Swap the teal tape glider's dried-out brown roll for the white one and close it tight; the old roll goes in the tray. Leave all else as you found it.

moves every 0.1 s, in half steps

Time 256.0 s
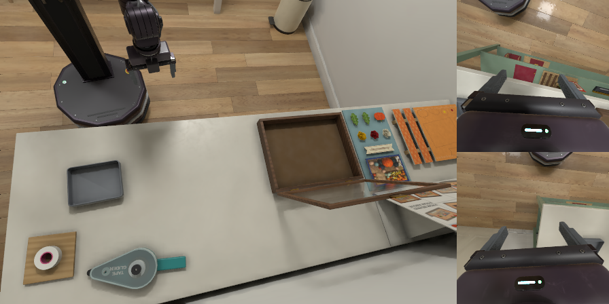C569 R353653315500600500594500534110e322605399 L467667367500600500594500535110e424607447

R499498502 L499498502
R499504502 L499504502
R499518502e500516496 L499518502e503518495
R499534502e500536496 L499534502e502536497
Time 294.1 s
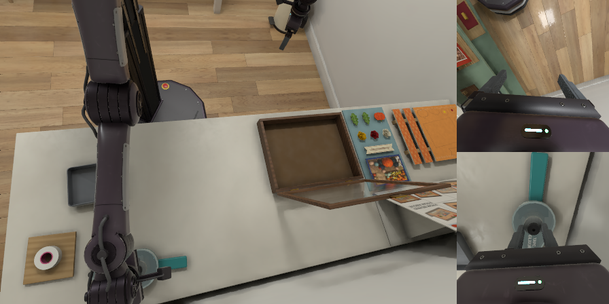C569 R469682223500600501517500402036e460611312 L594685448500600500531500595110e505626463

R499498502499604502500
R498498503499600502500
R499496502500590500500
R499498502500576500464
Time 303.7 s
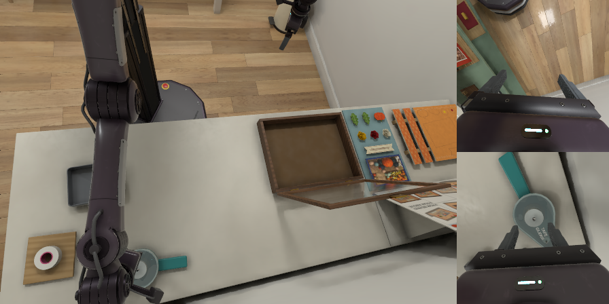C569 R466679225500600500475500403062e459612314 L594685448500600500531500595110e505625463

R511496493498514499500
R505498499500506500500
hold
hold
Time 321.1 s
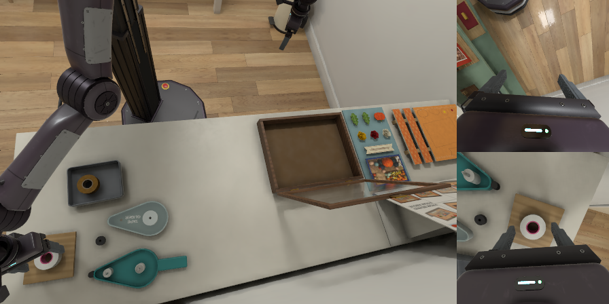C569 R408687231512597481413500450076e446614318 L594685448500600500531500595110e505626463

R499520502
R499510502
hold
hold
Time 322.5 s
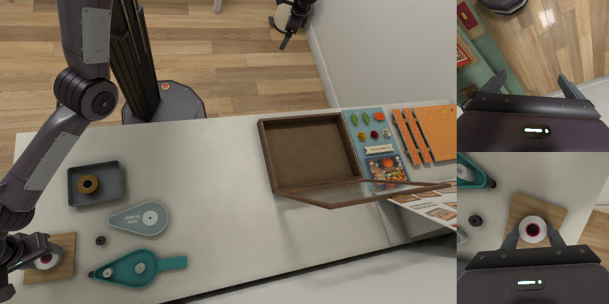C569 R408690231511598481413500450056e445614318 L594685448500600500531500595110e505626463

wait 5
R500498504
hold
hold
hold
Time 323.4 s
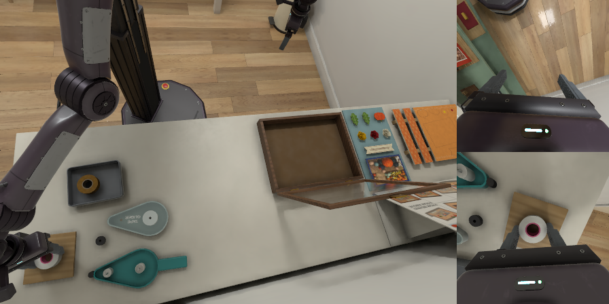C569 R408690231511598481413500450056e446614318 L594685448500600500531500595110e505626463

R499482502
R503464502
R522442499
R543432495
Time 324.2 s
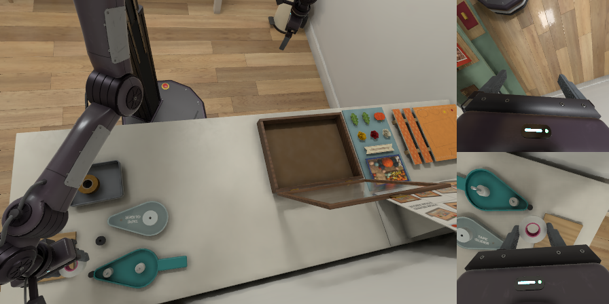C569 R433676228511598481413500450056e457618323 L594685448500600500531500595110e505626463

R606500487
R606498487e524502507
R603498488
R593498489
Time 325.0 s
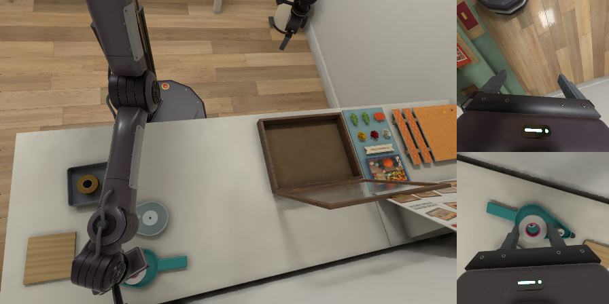C569 R468677223511597480413500450056e467618324 L594685448500600500531500595110e505626463

hold
R501498503
hold
hold
hold
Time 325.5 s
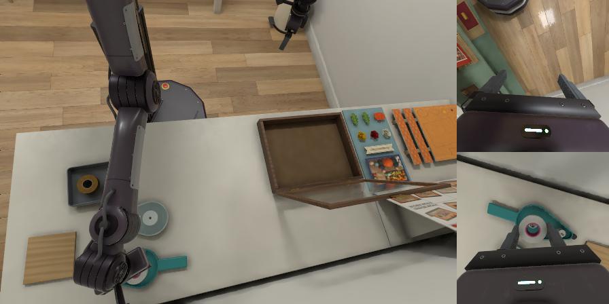C569 R469677223511597480413500450056e467618324 L594685448500600500531500595110e505626463

R499508502
R499520502
R499530502
R499534502
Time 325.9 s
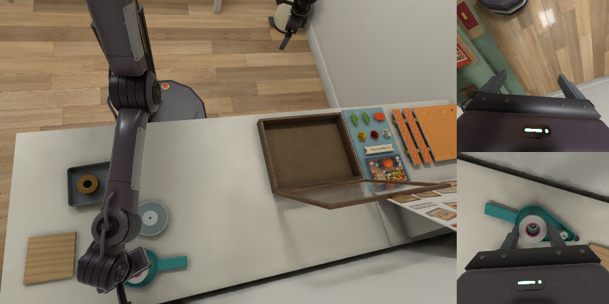C569 R469682223511597480413500450056e468617323 L594685448500600500531500595110e505626463

R501532503
R499524502
R498522503
R498520503
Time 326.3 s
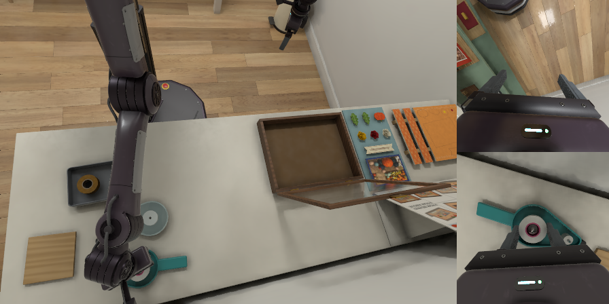C569 R469689223511597480413500450056e468617322 L594685448500600500531500595110e505626463

R499516502
R499508502
R499502502
hold
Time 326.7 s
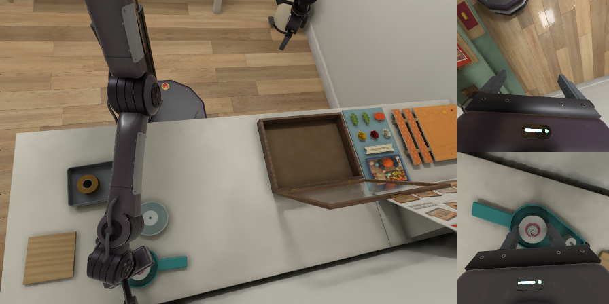C569 R469691223511597480413500450056e468616321 L594685448500600500531500595110e505626463

hold
R499500502500500500516
hold
hold
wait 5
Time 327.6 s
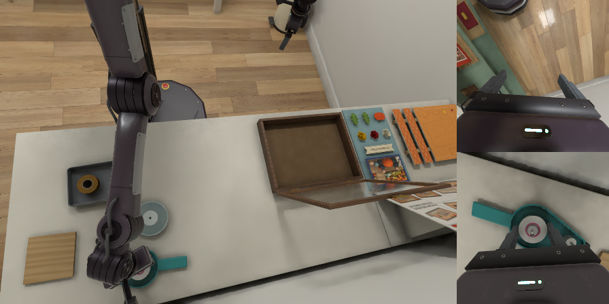C569 R469691223511597481413500450066e468616321 L594685448500600500531500595110e505626463

hold
hold
R500488504500500500490
R500474504
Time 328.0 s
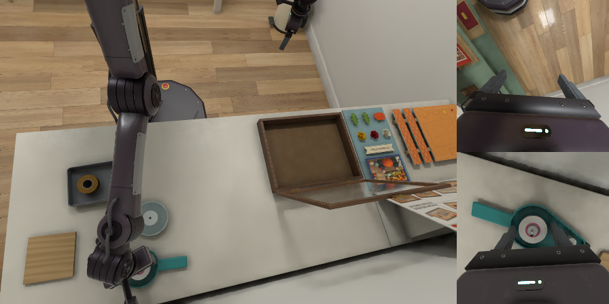C569 R469691223511597481413500450072e468616321 L594685448500600500531500595110e505626463

R500458512500496500500
R502442527500486500500
R506446544502476501500
R507466558503470502500
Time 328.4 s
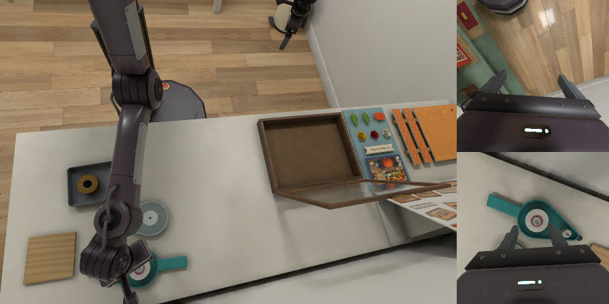C569 R470680228513598482419500442062e468619328 L594685448500600500531500595110e505626463

R507484565507466504500
R507494570508464507500
R507500570506462509500
R505500569506464509500
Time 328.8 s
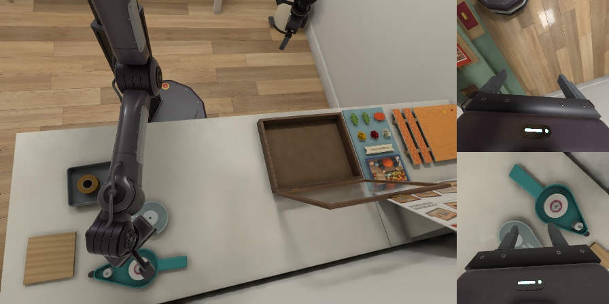C569 R472679243512599490437499422062e466624339 L594685448500600500531500595110e505626463

R506498564506466509500
R504500559506468509500
R503504549506474509500
R502510536506480509500
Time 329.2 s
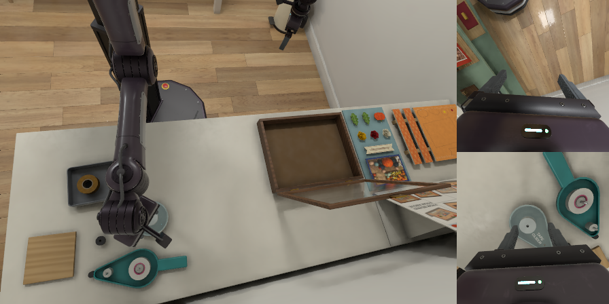C569 R473679254507600496456499410062e462626347 L594685448500600500531500595110e505626463

R499516525506488509500
R497518512505496508500
R498512503501500505500
R499504502501500503500
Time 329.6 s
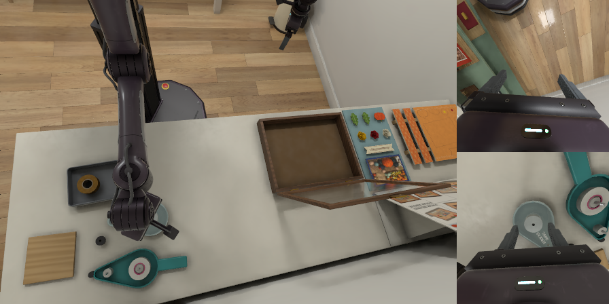C569 R473683258500600500463500407062e459626348 L594685448500600500531500595110e505626463

hold
hold
hold
hold
R497508501
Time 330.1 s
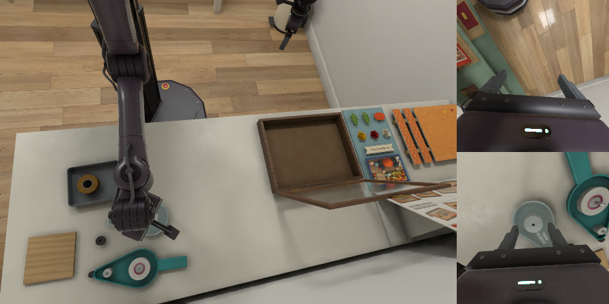C569 R473683258500600500463500407062e459626348 L594685448500600500531500595110e505626463

R496518502
R496522502
R499522502
R499518502
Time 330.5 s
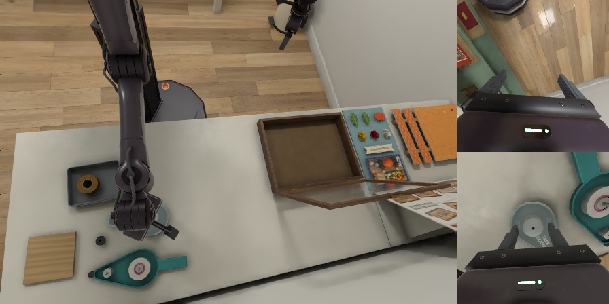C569 R472688258500600500463500407062e459626347 L594685448500600500531500595110e505626463

R499510502
hold
hold
R499498502500500500460
R499498502500500500460
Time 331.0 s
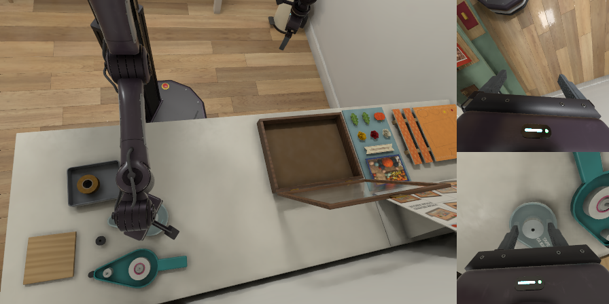C569 R472689258500600500463500407062e459626347 L594685448500600500531500595110e505626463

R499498502500500500460
R499498502500500500460
R499498502500500500460
hold
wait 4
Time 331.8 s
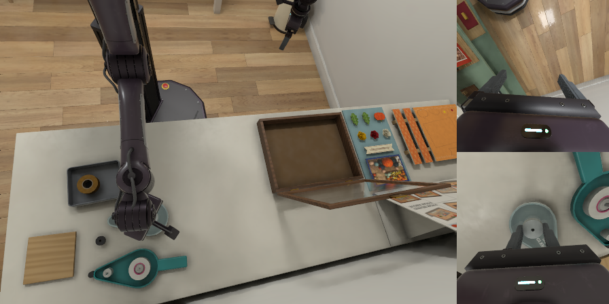C569 R473689258500600500463500407040e459626347 L594685448500600500531500595110e505626463

R499486502
R499470502
R497448501
R496432495
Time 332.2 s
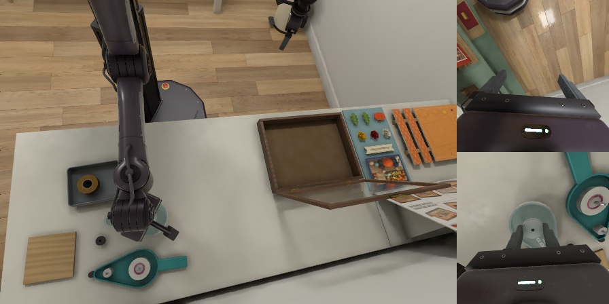C569 R472681258500600500463500407040e459626347 L594685448500600500531500595110e505626463

R496438472500498500500
R493458446
R491480422500498500500
R489494409
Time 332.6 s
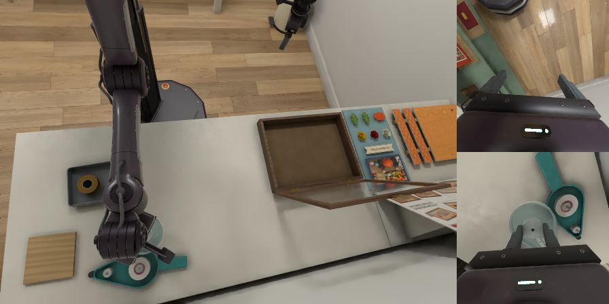C569 R471674244500600501464501407040e460623336 L594685448500600500531500595110e505626463

R488500411498498499500
R489498421
R492496437497498501500
R494498452
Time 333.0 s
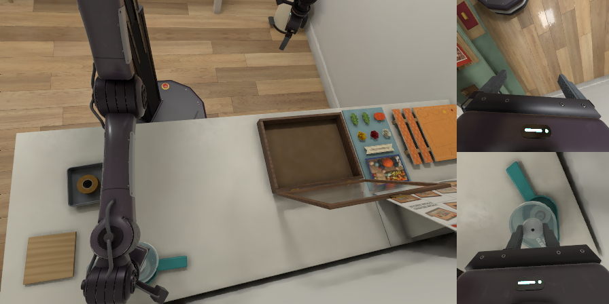C569 R469674227500600500465500406040e461615319 L594685448500600500531500595110e505626463

R495498469498498499500
R497496482e494484475
R498496492
hold
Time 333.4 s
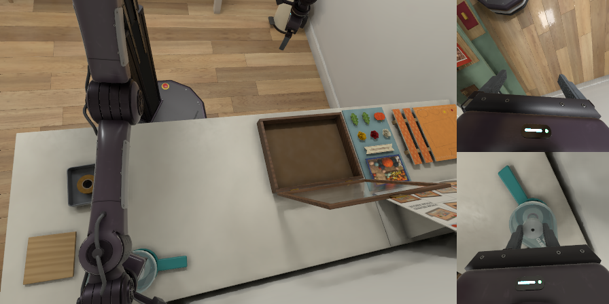C569 R469674223500600500466500406040e460612313 L594685448500600500531500595110e505626463

hold
hold
hold
R498508503
R498520503
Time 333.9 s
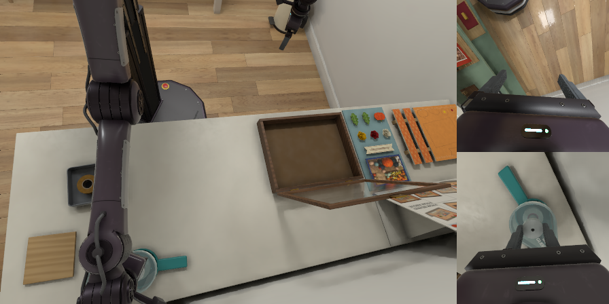C569 R469674223500600500466500406040e460612313 L594685448500600500531500595110e505626463

R499524502
R499524502
R500522504
R500520504
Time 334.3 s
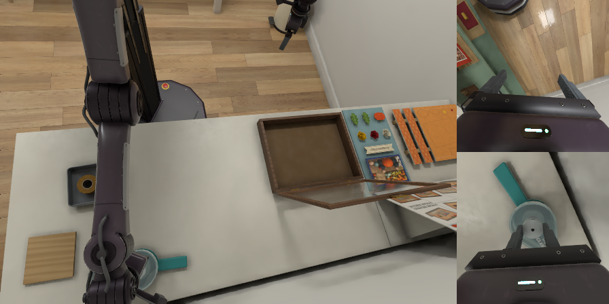C569 R469681223500600500466500406040e460611313 L594685448500600500531500595110e505626463

R499520502
R499520502
R498516503
R499510502
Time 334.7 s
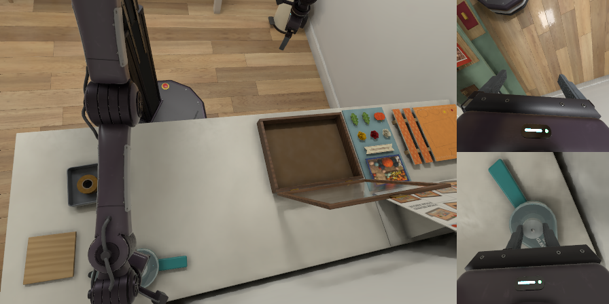C569 R469686223500600500466500406040e460610311 L594685448500600500531500595110e505626463

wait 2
R498500503
hold
R498500503500500500517
hold
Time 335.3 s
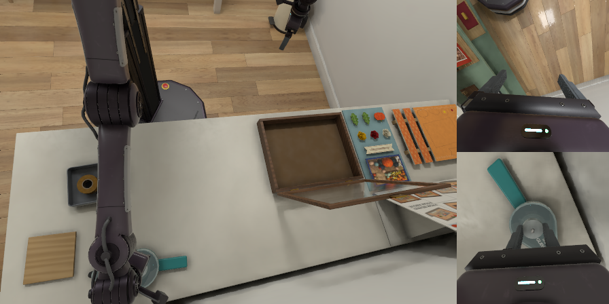C569 R469686223500600500466500406040e460610311 L594685448500600500531500595110e505626463

hold
hold
hold
hold
R500494504500500500487
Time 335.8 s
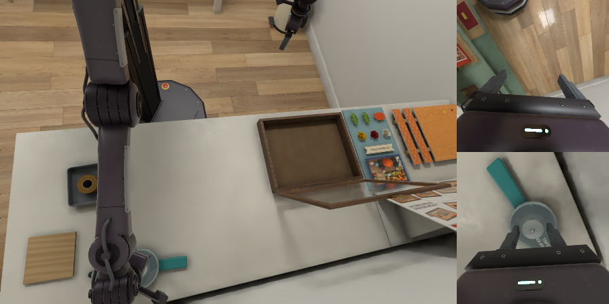C569 R469687223500600500466500406057e460610311 L594685448500600500531500595110e505626463

R498482503
R495470504500496500500
R480464514500478500500
R460464527500456500500
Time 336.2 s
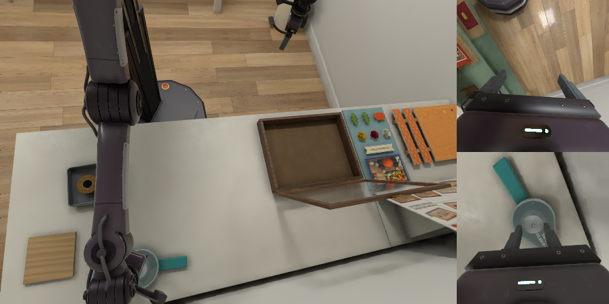C569 R467681224500600500473500404044e459612314 L594685448500600500531500595110e505626463

R440476541500436500500
R427490547500420500500
R422498548500414500500
R425500546500418500500
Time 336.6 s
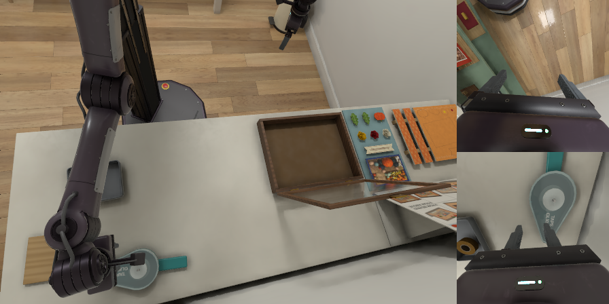C569 R452678233500600499529499404044e453618323 L594685448500600500531500595110e505626463

R435502542502426501500
R445508537502438501500
R461522526500458500500e474500505
R476536516500476500500
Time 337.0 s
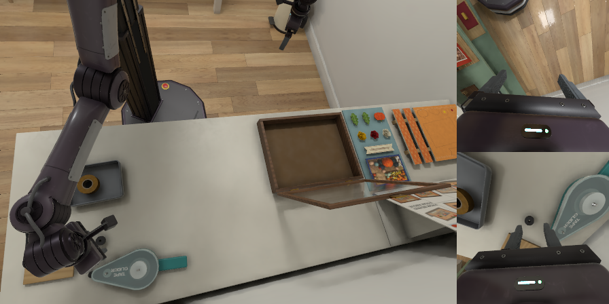C569 R440681241500600500570500428044e448620327 L594685448500600500531500595110e505626463

R488532509500490500500
R495520504
R499508502500500500500
hold
